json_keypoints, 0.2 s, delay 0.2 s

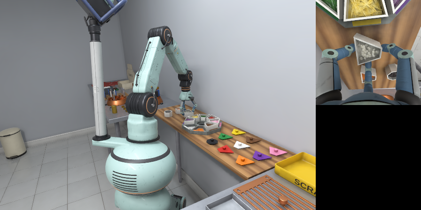R 417 -107 47, 0 0 -100, -16 99 0, 52, tips 0 -39 146, 33 22 146, -20 12 145. Camera -854 -420 512, 88 36 -29, 36 -93 -9
{"arm": {"points": [416.4, -107.2, 166.7, 422.8, -142.3, 46.6, 411.1, -71.3, 46.8], "thumb": [0.0, -38.8, 146.5], "index": [33.5, 21.5, 146.4], "middle": [-20.3, 11.5, 145.1]}}

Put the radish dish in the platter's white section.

{"arm": {"points": [405.8, -111.4, 206.8, 406.5, -139.8, 86.8, 406.8, -82.7, 86.9], "thumb": [0.0, -28.6, 144.0], "index": [23.5, 10.5, 143.4], "middle": [-13.3, 8.1, 142.1]}}
